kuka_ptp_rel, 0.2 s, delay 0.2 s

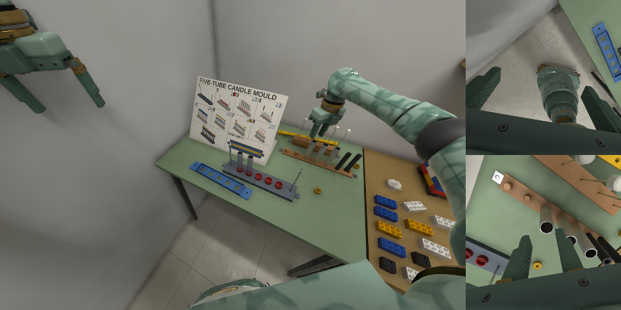R joints 80 53 -72 63 115 -111 39, 552 -460 959, -2 -1 -100, 10 -99 1, 33. L joints 123 41 -97 80 155 -131 87, 523 272 1201, 0 1 -100, 0 -100 -1, 110. Torso joints 344. Base. Camera 141 -17 1379, 66 -14 -74, -21 -98 0

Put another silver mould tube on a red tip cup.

R: PTP_REL {A1 -0.01, A2 0.16, A3 0.02, A4 0.16, A5 0.06, A6 -0.04, A7 0.02}
